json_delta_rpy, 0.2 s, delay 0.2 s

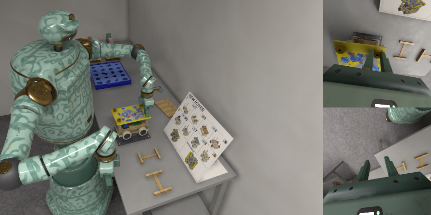R 373 -368 222, 1 0 -100, -26 97 0, 42. L 436 120 177, 0 0 -100, 43 -90 1, 19. Base. Camera 602 -930 1008, -6 80 -59, 99 12 6

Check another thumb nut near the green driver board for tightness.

{"left": {"position": {"x": -0.9, "y": 0.1, "z": 0.3}, "rotation": {"roll": 0.2, "pitch": 0.1, "yaw": -0.1}, "grip": 0.30}}
